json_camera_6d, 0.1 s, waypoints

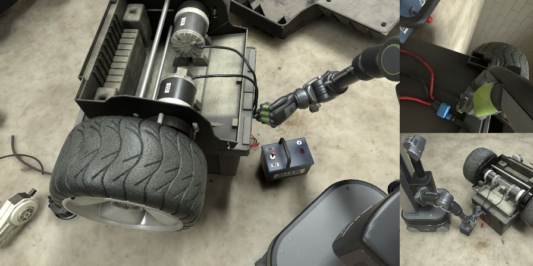R 181 -59 998, -80 -12 59, -46 76 -46, 0, tips 15 38 114, 20 56 111, 6 50 62, -12 47 57, -25 44 52. Camera 1119, -10 -47 -88
{"arm": {"position": [0.181, -0.059, 0.998], "rotation": [0.388, 0.639, 0.664, -0.455, 0.760, -0.464], "gripper": 0.000, "thumb": [0.015, 0.038, 0.114], "index": [0.020, 0.056, 0.111], "middle": [0.006, 0.050, 0.062], "ring": [-0.012, 0.047, 0.057], "little": [-0.025, 0.044, 0.052]}}

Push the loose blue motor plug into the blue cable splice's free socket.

{"arm": {"position": [0.184, -0.063, 1.000], "rotation": [0.266, 0.683, 0.680, -0.554, 0.686, -0.472], "gripper": 0.000, "thumb": [0.020, 0.054, 0.108], "index": [0.022, 0.046, 0.107], "middle": [0.006, 0.050, 0.061], "ring": [-0.012, 0.047, 0.056], "little": [-0.025, 0.045, 0.051]}}
